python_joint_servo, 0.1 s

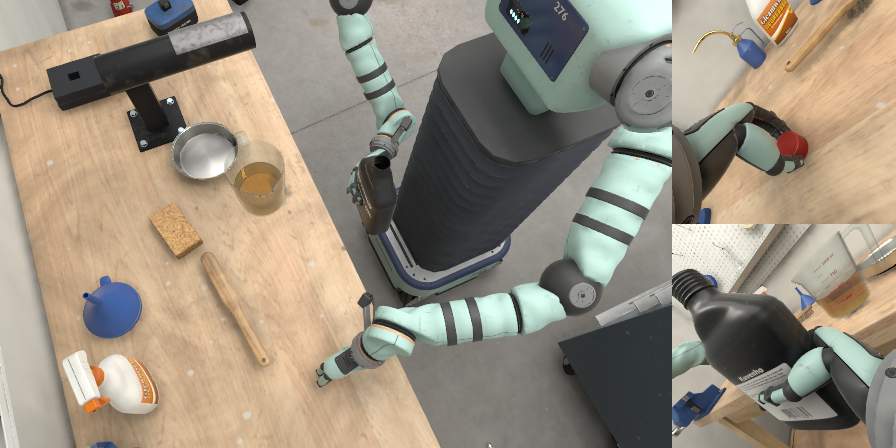R joints 61 21 -118 91 -32 -85 -110, 388 71 945, 21 98 0, 98 -21 -2, 51, tips 12 4 105, 18 66 105, 4 67 105. L joints 41 45 -41 64 55 -55 49, 599 356 899, 0 0 -100, -99 -14 0, 32, tips 13 -17 104, 18 -61 105, 3 -61 105. Torso joints 370. Camera 664 433 1875, -18 -33 -93, -91 41 3
right.servo_j([1.062, 0.369, -2.060, 1.589, -0.557, -1.476, -1.922])
right.gripper.move(0.051)
right.move_thumb(0.012, 0.004, 0.105)
right.move_index(0.018, 0.066, 0.105)
right.move_middle(0.004, 0.067, 0.105)
left.servo_j([0.717, 0.777, -0.721, 1.108, 0.952, -0.964, 0.856])
left.gripper.move(0.032)
left.move_thumb(0.013, -0.017, 0.104)
left.move_index(0.018, -0.061, 0.105)
left.move_middle(0.003, -0.061, 0.105)
torso.move(0.370)

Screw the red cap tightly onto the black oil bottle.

right.servo_j([1.063, 0.370, -2.060, 1.592, -0.555, -1.476, -1.924])
right.gripper.move(0.036)
right.move_thumb(0.017, 0.047, 0.095)
right.move_index(0.017, 0.038, 0.096)
right.move_middle(0.004, 0.052, 0.101)
left.servo_j([0.717, 0.777, -0.722, 1.109, 0.952, -0.964, 0.857])
left.gripper.move(0.017)
left.move_thumb(0.015, -0.045, 0.095)
left.move_index(0.017, -0.043, 0.100)
left.move_middle(0.004, -0.051, 0.102)
